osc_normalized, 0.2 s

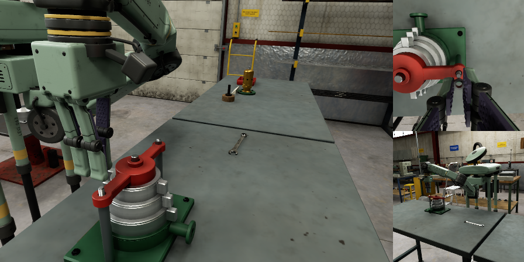R 590 -297 193, 0 0 -100, -7 -100 0, 11. Base. Camera 790 -538 359, -25 89 -38, 96 28 4

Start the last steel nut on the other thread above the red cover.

[0.005, 0.001, -0.102, 0.000, 0.000, 0.000, 1.00, 0.000, 0.000, 0.000]
